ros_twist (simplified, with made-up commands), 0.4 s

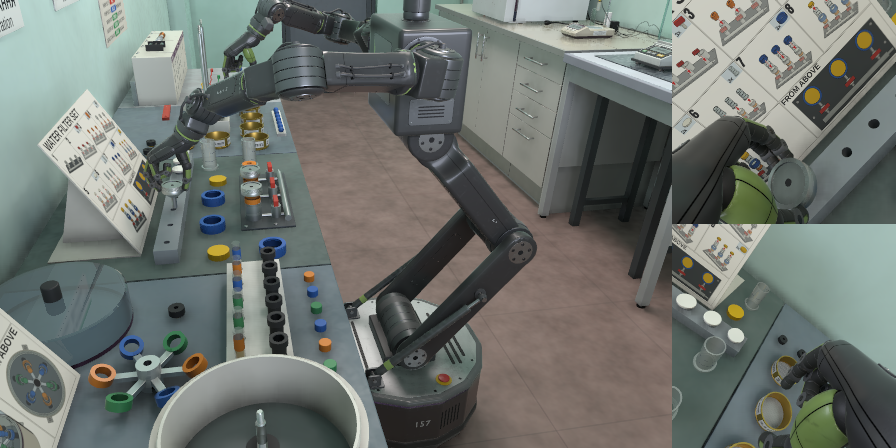R 441 -353 1015, 0 0 -100, 100 -1 0, 31, tips 15 15 124, 15 79 126, 6 44 74, -10 40 66, -21 39 59. L 621 79 877, 0 0 -100, -97 26 0, 44, tips 15 -17 124, 24 -76 125, 5 -75 125, -10 -40 60, -21 -40 55. Base. Camera 456 1321 1409, -16 -87 -47, -98 18 1

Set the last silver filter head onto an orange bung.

right_twist: {linear: {x: -0.001, y: -0.001, z: 0.000}, angular: {x: 0.00, y: 0.00, z: 0.00}}
right_gripper: {position: 0.031}
right_thumb: {thumb_x: 0.000, thumb_y: 0.000, thumb_z: 0.000}
right_index: {index_x: 0.000, index_y: 0.000, index_z: 0.000}
right_middle: {middle_x: 0.000, middle_y: 0.000, middle_z: 0.000}
right_ring: {ring_x: 0.000, ring_y: 0.000, ring_z: 0.000}
right_little: {little_x: 0.000, little_y: 0.000, little_z: 0.000}
left_twist: {linear: {x: -0.142, y: -0.148, z: 0.059}, angular: {x: 0.01, y: 0.01, z: 0.20}}
left_gripper: {position: 0.029}
left_thumb: {thumb_x: 0.000, thumb_y: 0.000, thumb_z: 0.000}
left_index: {index_x: 0.000, index_y: 0.000, index_z: 0.000}
left_middle: {middle_x: 0.000, middle_y: 0.000, middle_z: 0.000}
left_ring: {ring_x: 0.000, ring_y: -0.003, ring_z: -0.006}
left_little: {little_x: -0.002, little_y: -0.002, little_z: -0.006}
cmd_vel: {linear: {x: 0.000, y: 0.000}, angular: {z: 0.000}}
